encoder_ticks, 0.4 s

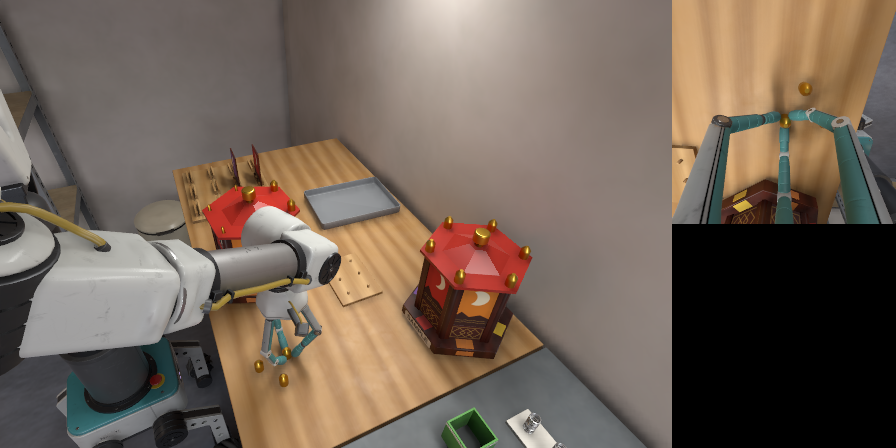R joints 88 79 -119 101 -97 59 54, 386 -419 14, 0 1 -100, -87 50 0, 15, tips 0 -12 199, 12 7 201, -12 8 200. Torso joints 444. Camera 254 -837 674, 38 68 -63, 88 -48 1
3047,2947,694,3203,940,2719,2668,15,0,-12,199,12,7,201,-12,8,200,444

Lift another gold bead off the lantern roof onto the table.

3075,2970,715,3231,944,2769,2668,32,0,-24,199,22,13,200,-21,13,199,444
